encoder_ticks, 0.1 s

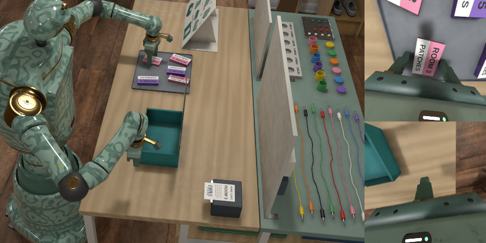R joints 73 48 -63 115 124 -130 109, 449 -223 150, 1 0 -100, -1 -100 0, 0. L joints 32 74 -36 82 104 -90 15, 419 559 20, 0 0 -100, -22 -97 0, 77. Torso joints 288. Base. Camera 611 -1272 1476, 0 70 -72, 100 7 6
2879,2595,1334,3362,3455,568,3290,0,2414,2895,1638,2981,3233,1019,2220,77,288,0,0,2048

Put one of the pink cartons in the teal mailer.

2879,2595,1334,3362,3455,568,3290,0,2410,2898,1638,2989,3226,1028,2224,74,288,0,0,2048
